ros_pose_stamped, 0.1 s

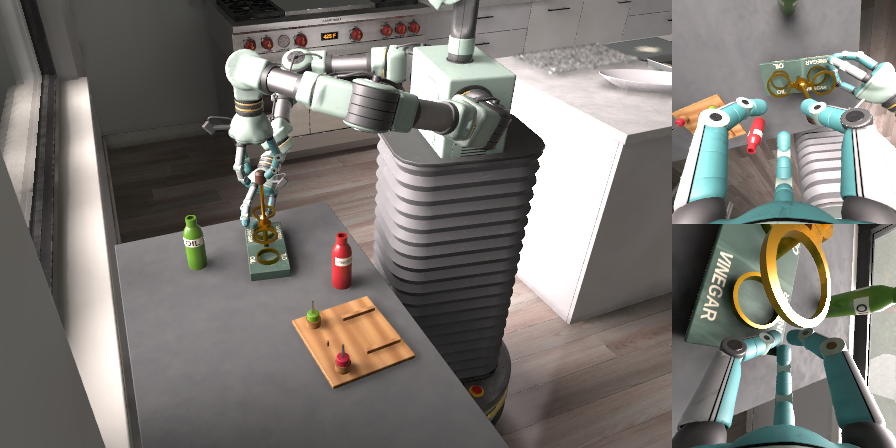R 592 45 42, 43 63 -64, 89 -22 39, 8, tips 0 -12 147, 11 6 147, -11 6 146. L 574 184 260, 1 -2 -100, 40 -92 2, 44, tips 0 30 147, 26 -15 146, -26 -15 146. Base. Camera 623 1353 880, -17 -82 -55, -98 20 0
right_pose: {position: {x: 0.5921, y: 0.0451, z: 0.0424}, orientation: {x: -0.662, y: -0.618, z: -0.414, w: 0.093}}
right_gripper: {position: 0.0084}
right_thumb: {thumb_x: 0.0000, thumb_y: -0.0121, thumb_z: 0.1468}
right_index: {index_x: 0.0109, index_y: 0.0059, index_z: 0.1466}
right_middle: {middle_x: -0.0106, middle_y: 0.0059, middle_z: 0.1463}
left_pose: {position: {x: 0.5737, y: 0.1840, z: 0.2597}, orientation: {x: 0.979, y: 0.204, z: 0.005, w: 0.010}}
left_gripper: {position: 0.0445}
left_thumb: {thumb_x: 0.0000, thumb_y: 0.0303, thumb_z: 0.1465}
left_index: {index_x: 0.0261, index_y: -0.0153, index_z: 0.1461}
left_middle: {middle_x: -0.0261, middle_y: -0.0152, middle_z: 0.1465}
base: {forward: 0.0000, left: 0.0000, turn_left: 0.000}

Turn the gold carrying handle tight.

right_pose: {position: {x: 0.5924, y: 0.0452, z: 0.0419}, orientation: {x: -0.662, y: -0.619, z: -0.414, w: 0.092}}
right_gripper: {position: 0.0089}
right_thumb: {thumb_x: 0.0000, thumb_y: -0.0127, thumb_z: 0.1469}
right_index: {index_x: 0.0112, index_y: 0.0060, index_z: 0.1467}
right_middle: {middle_x: -0.0106, middle_y: 0.0060, middle_z: 0.1462}
left_pose: {position: {x: 0.5708, y: 0.1753, z: 0.2607}, orientation: {x: 0.871, y: 0.491, z: 0.009, w: 0.006}}
left_gripper: {position: 0.0450}
left_thumb: {thumb_x: 0.0000, thumb_y: 0.0305, thumb_z: 0.1465}
left_index: {index_x: 0.0264, index_y: -0.0154, index_z: 0.1461}
left_middle: {middle_x: -0.0264, middle_y: -0.0153, middle_z: 0.1464}
